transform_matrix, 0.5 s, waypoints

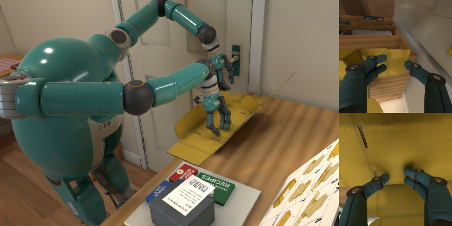R 480 180 899, 25 -4 -97, 24 97 2, 29, tips 0 -21 144, 12 24 143, -12 25 146. L 433 454 950, 36 10 -93, 20 96 18, 36, tips 0 27 146, 12 -26 147, -12 -26 147. Base. Camera 736 -666 1503, -41 76 -51, 90 43 -9
right matrix: -0.939 0.237 0.250 0.480 0.235 0.971 -0.038 0.180 -0.252 0.023 -0.967 0.899; gripper: 0.029; thumb: 0.000 -0.021 0.144; index: 0.012 0.024 0.143; middle: -0.012 0.025 0.146
left matrix: -0.913 0.199 0.355 0.433 0.249 0.963 0.099 0.454 -0.323 0.179 -0.930 0.950; gripper: 0.036; thumb: 0.000 0.027 0.146; index: 0.012 -0.026 0.147; middle: -0.012 -0.026 0.147
base: 0.000 0.000 0.000

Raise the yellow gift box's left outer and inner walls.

right matrix: -0.940 0.237 0.245 0.480 0.230 0.971 -0.057 0.176 -0.252 0.003 -0.968 0.887; gripper: 0.035; thumb: 0.000 -0.026 0.145; index: 0.012 0.025 0.146; middle: -0.012 0.026 0.146
left matrix: -0.769 0.224 0.599 0.428 0.401 0.899 0.178 0.503 -0.498 0.377 -0.781 0.869
